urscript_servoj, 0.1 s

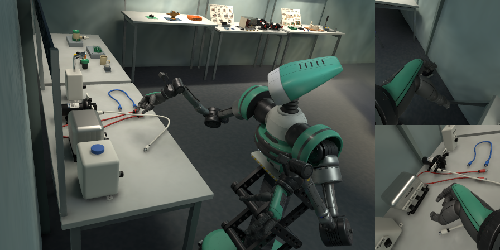R joints 26 45 13 114 30 -88 99, 564 -429 185, 69 38 -62, 28 -93 -25, 19, tips 15 23 124, 15 71 125, 6 44 74, -10 40 66, -22 39 59. L joints 18 47 23 134 39 -101 105, 480 373 226, 67 -42 -61, -33 -91 26, 96, tips 15 12 123, 21 -106 124, 4 -106 125, -13 -107 122, -28 -104 102. Torso joints 235. Base. Camera 1039 951 918, -42 -78 -47, -90 41 13
servoj([0.4537, 0.7804, 0.2238, 1.9880, 0.5281, -1.5407, 1.7304]) # right
rq_move(203) # right
set_thumb([0.015, 0.023, 0.124]) # right
set_index([0.015, 0.071, 0.125]) # right
set_middle([0.006, 0.044, 0.074]) # right
set_ring([-0.010, 0.040, 0.066]) # right
set_little([-0.022, 0.039, 0.059]) # right
servoj([0.3194, 0.8137, 0.3977, 2.3389, 0.6744, -1.7575, 1.8374]) # left
rq_move(0) # left
set_thumb([0.015, 0.012, 0.123]) # left
set_index([0.021, -0.106, 0.124]) # left
set_middle([0.004, -0.106, 0.125]) # left
set_ring([-0.013, -0.107, 0.122]) # left
set_little([-0.028, -0.104, 0.102]) # left
set_torso([0.235])
set_base([0.000, 0.000, 0.0000])

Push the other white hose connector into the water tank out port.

servoj([0.2544, 0.7514, 0.3591, 2.0730, 0.5940, -1.4243, 1.5931]) # right
rq_move(222) # right
set_thumb([0.015, 0.026, 0.124]) # right
set_index([0.015, 0.068, 0.125]) # right
set_middle([0.005, 0.044, 0.074]) # right
set_ring([-0.009, 0.040, 0.066]) # right
set_little([-0.021, 0.039, 0.059]) # right
servoj([0.3190, 0.8134, 0.3985, 2.3392, 0.6748, -1.7577, 1.8372]) # left
